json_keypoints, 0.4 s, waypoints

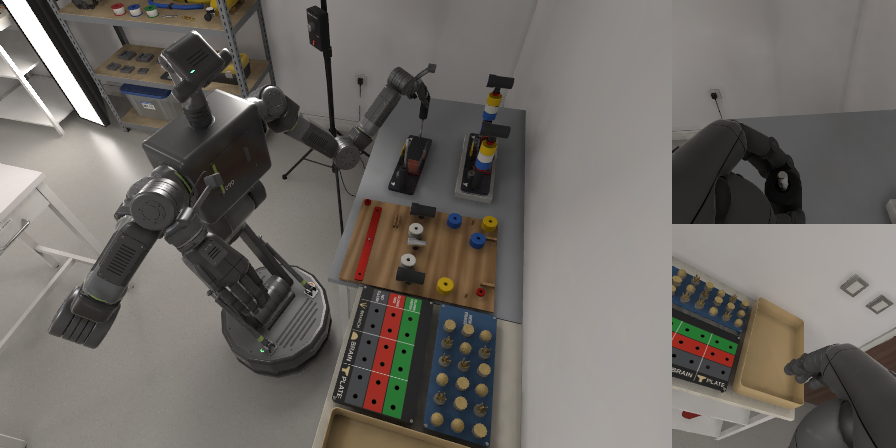R 382 -306 450, 0 0 -100, 100 0 0, 96, tips 15 -12 123, 21 106 124, 4 106 125, -13 107 122, -28 104 102. L 331 732 208, 45 29 -85, 53 -85 -1, 21, tips 15 -28 124, 25 -62 125, 5 -67 124, -10 -43 56, -22 -42 51. Base. Camera 770 -511 1126, -36 50 -79, 84 54 -5
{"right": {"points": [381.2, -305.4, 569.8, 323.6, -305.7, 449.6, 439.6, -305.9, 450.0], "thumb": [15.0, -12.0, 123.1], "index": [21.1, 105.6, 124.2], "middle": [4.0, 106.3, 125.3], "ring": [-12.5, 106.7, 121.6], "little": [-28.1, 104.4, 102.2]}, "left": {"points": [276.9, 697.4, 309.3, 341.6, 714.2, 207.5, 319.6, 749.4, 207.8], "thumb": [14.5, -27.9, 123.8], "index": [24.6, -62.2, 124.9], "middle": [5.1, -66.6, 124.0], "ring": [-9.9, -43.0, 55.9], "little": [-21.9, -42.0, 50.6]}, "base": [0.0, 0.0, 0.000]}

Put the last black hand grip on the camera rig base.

{"right": {"points": [380.8, -305.4, 569.6, 323.3, -305.7, 449.4, 439.3, -305.9, 449.9]}, "left": {"points": [276.1, 697.4, 228.5, 336.8, 720.7, 126.7, 322.7, 743.1, 126.9], "thumb": [17.1, -53.8, 114.9], "index": [21.9, -50.0, 120.6], "middle": [5.0, -53.2, 118.4], "ring": [-10.1, -43.2, 55.8], "little": [-21.6, -42.1, 50.5]}}
